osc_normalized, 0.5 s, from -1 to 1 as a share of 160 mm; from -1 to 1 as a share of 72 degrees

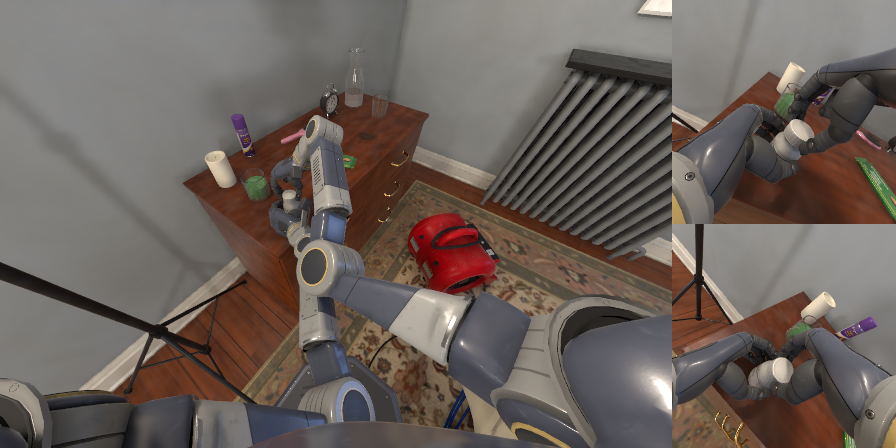R 608 67 99, 0 0 -100, 43 90 0, 35, tips 15 21 124, 24 71 125, 6 72 125, -11 42 56, -22 42 51. L 604 69 58, 89 -23 -40, -26 -97 -2, 45, tips 15 -17 124, 21 -76 125, 4 -77 125, -12 -74 122, -27 -73 110. Camera 107 -10 578, 61 -8 -79, -13 -99 0

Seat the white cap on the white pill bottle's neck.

[0.000, 0.007, -0.006, 0.000, 0.000, -0.235, 0.57, 0.000, 0.000, 0.000, 0.000, 0.000, 0.000, 0.000, 0.000, 0.000, 0.000, 0.000, 0.000, 0.000, 0.000, 0.000, 0.000, 0.000, 0.000, 0.000, 0.000, 0.000, 0.37, 0.000, 0.000, 0.000, 0.000, 0.000, 0.000, 0.000, 0.000, 0.000, 0.000, 0.000, 0.000, 0.000, 0.000, 0.000]
